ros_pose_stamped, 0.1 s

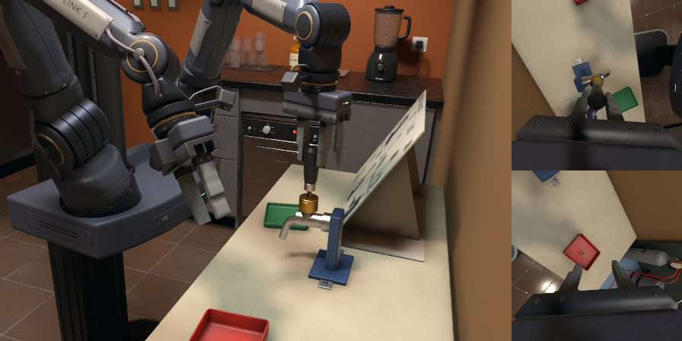R 444 -316 206, 53 -15 -84, 73 -42 54, 56. L 494 -57 219, 0 1 -100, -97 25 0, 30. Base. Camera 753 -802 491, -42 83 -36, 89 46 3
right_pose: {position: {x: 0.4442, y: -0.3162, z: 0.2062}, orientation: {x: 0.819, y: 0.498, z: 0.194, w: 0.209}}
right_gripper: {position: 0.0561}
left_pose: {position: {x: 0.4938, y: -0.0569, z: 0.2193}, orientation: {x: -0.613, y: 0.790, z: 0.002, w: 0.002}}
left_gripper: {position: 0.0302}
base: {forward: 0.0000, left: 0.0000, turn_left: 0.000}

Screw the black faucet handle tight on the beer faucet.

right_pose: {position: {x: 0.4443, y: -0.3162, z: 0.2061}, orientation: {x: 0.819, y: 0.498, z: 0.194, w: 0.209}}
left_pose: {position: {x: 0.4941, y: -0.0567, z: 0.2196}, orientation: {x: -0.407, y: 0.913, z: -0.001, w: -0.001}}
left_gripper: {position: 0.0202}
